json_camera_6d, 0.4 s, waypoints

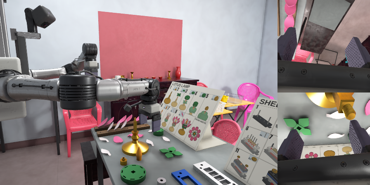R 48 144 795, 3 97 23, -53 -18 83, 88. L -295 -89 1094, 0 98 17, -57 -14 81, 94. Base. Camera 1178, 0 -98 -17
{"right": {"position": [0.048, 0.144, 0.795], "rotation": [-0.850, 0.148, -0.506, -0.526, -0.181, 0.831], "gripper": 0.088}, "left": {"position": [-0.295, -0.089, 1.094], "rotation": [-0.820, 0.103, -0.563, -0.572, -0.141, 0.808], "gripper": 0.094}, "base": [0.000, 0.000, 0.000]}

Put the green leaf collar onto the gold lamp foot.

{"right": {"position": [0.127, 0.216, 0.754], "rotation": [-0.930, 0.065, -0.362, -0.367, -0.161, 0.916], "gripper": 0.089}, "left": {"position": [-0.295, -0.089, 1.094], "rotation": [-0.820, 0.103, -0.563, -0.572, -0.141, 0.808], "gripper": 0.094}, "base": [0.000, 0.000, 0.000]}
